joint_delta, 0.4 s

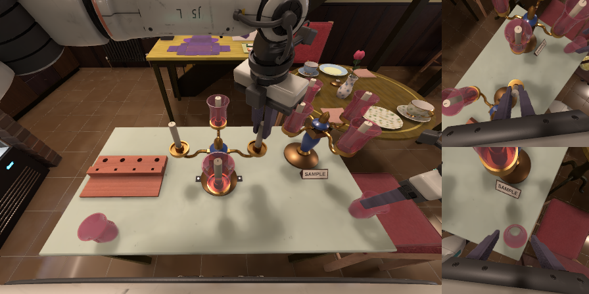R joints 101 103 -108 122 -97 77 5, 324 -453 111, 13 4 -99, 27 -96 0, 87. L joints 110 0 -96 82 -77 78 37, 450 -108 259, 15 -15 -98, -71 -71 0, 18. Torso joints 348. Base. Head 0 50. Camera 147 0 552, 64 0 -77, 0 -100 0

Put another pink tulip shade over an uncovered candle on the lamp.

R472490472490476448505500 L500500500500500500500513 B500500500
